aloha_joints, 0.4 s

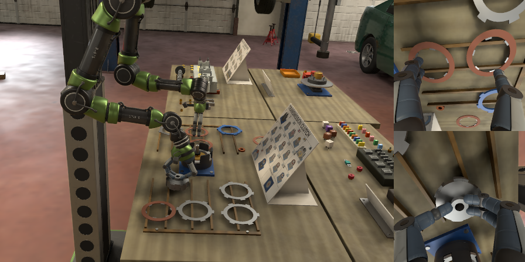R joints -6 -32 113 -16 -54 -153, 278 -222 863, -16 0 -99, -95 27 16, 19, tips 0 -19 128, 12 15 131, -12 18 131. L joints -12 -15 105 -40 -92 -88, 367 233 892, 0 0 -100, 16 99 0, 126, tips 0 76 145, 12 -74 147, -12 -74 146. Torso joints 781. Base. Camera 296 -1569 1650, 3 92 -40, 100 -1 5
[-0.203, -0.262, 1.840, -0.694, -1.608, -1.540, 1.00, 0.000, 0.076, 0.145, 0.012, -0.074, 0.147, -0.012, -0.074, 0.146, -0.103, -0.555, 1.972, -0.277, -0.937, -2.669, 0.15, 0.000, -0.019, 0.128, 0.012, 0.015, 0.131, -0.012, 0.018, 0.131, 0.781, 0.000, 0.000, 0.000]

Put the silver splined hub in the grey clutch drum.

[-0.203, -0.262, 1.839, -0.694, -1.607, -1.540, 1.00, 0.000, 0.075, 0.145, 0.012, -0.074, 0.147, -0.012, -0.074, 0.146, -0.208, -0.568, 2.176, -0.307, -1.132, -2.599, 0.03, 0.000, -0.004, 0.120, 0.012, 0.003, 0.123, -0.012, 0.003, 0.122, 0.781, 0.000, 0.000, 0.000]
